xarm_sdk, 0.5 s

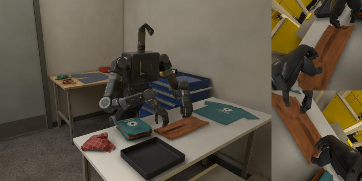R 406 -136 867, -6 -3 -100, 87 48 -7, 38, tips 15 20 124, 21 73 125, 4 74 125, -13 74 122, -28 76 109. L 419 73 884, -8 4 -100, -87 49 9, 39, tips 15 -20 124, 21 -74 125, 4 -74 125, -13 -75 122, -28 -76 109. Base. Camera 1323 -1035 1482, -77 57 -29, 59 81 2
right.set_servo_cartesian([406.0, -135.6, 866.7, -175.9, -0.3, 119.0])
right.set_gripper_position(335)
right.move_thumb(15.1, 20.4, 124.5)
right.move_index(21.1, 73.0, 125.2)
right.move_middle(3.9, 73.5, 125.2)
right.move_ring(-12.5, 74.0, 122.0)
right.move_little(-27.7, 76.0, 109.3)
left.set_servo_cartesian([419.2, 72.7, 884.5, 175.0, -0.2, -119.2])
left.set_gripper_position(349)
left.move_thumb(15.0, -19.6, 124.4)
left.move_index(21.5, -73.7, 125.2)
left.move_middle(4.1, -74.3, 125.4)
left.move_ring(-12.6, -74.8, 121.7)
left.move_little(-28.0, -76.2, 109.2)
base.move(0.0, 0.0, 0.0)

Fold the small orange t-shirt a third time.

right.set_servo_cartesian([403.2, -139.8, 867.2, -177.5, -0.2, 132.9])
right.set_gripper_position(327)
right.move_thumb(15.4, 20.8, 124.4)
right.move_index(21.1, 72.9, 125.2)
right.move_middle(3.9, 73.0, 125.2)
right.move_ring(-12.6, 73.0, 122.0)
right.move_little(-27.7, 75.4, 109.3)
left.set_servo_cartesian([450.7, 26.1, 886.7, 177.3, 0.0, -133.6])
left.set_gripper_position(351)
left.move_thumb(15.1, -20.2, 124.4)
left.move_index(21.4, -72.8, 125.1)
left.move_ring(-12.6, -74.9, 121.7)
left.move_little(-27.9, -76.4, 109.2)
base.move(0.1, 0.0, 0.0)
